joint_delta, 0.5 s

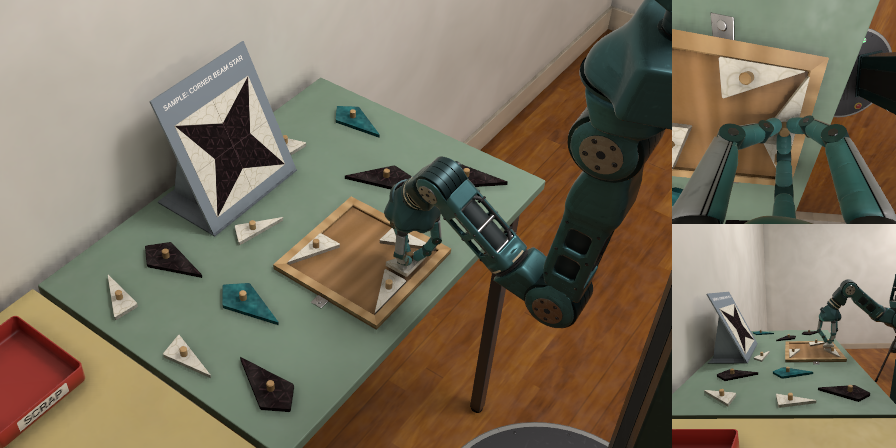R joints 16 -2 129 -16 -91 -160, 376 -116 45, -1 0 -100, -75 66 0, 8, tips 0 -12 152, 11 6 152, -10 6 152. Torso joints 652. Base. Camera 134 1075 1290, 22 -68 -69, -95 -31 0

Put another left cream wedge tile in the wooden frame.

R501492486504523501492t500509496i490491493m510492494
